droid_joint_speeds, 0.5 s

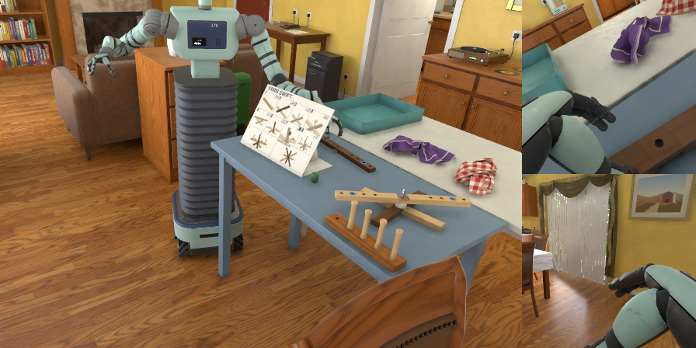R joints -47 37 42 144 47 -48 88, 272 -472 1111, 71 23 -66, 52 -81 28, 81, tips 13 -10 103, 18 89 104, 3 90 105. L joints 19 23 14 72 7 -92 129, 469 549 862, 36 9 -93, 26 -97 0, 55, tips 12 -5 105, 20 -73 106, 5 -73 106. Torso joints 357. Base. Camera 2174 -256 1606, -85 23 -47, 23 97 5

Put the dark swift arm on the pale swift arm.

[0.00, 0.00, 0.00, 0.00, 0.00, 0.00, 0.00, 0.00, 0.000, 0.000, 0.000, 0.000, 0.000, 0.000, 0.000, 0.000, 0.000, 0.03, 0.01, -0.04, -0.14, -0.05, 0.12, 0.02, 0.31, 0.000, 0.000, 0.000, 0.000, 0.000, 0.000, 0.000, 0.000, 0.000, 0.000, 0.000, 0.000, 0.000]
